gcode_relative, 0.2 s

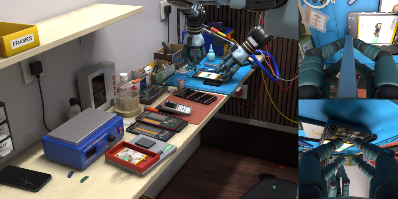R 377 -26 44, 54 46 -70, -66 75 0, 14, tips 19 -15 131, 19 15 131, -19 15 131, -19 -14 131. L 494 21 76, 4 -1 -100, -98 -22 -4, 7, tips 19 12 131, 19 -11 131, -19 -5 130, -19 5 130. Base. Camera -528 1255 645, 66 -62 -42, -70 -71 -5

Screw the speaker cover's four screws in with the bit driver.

T1 G91 G1 X0.0 Y0.0 Z0.0 A0.0 B0.0 C0.0 S19.8
T2 G91 G1 X7.6 Y-2.1 Z0.0 A0.3 B0.5 C-24.7 S0.0
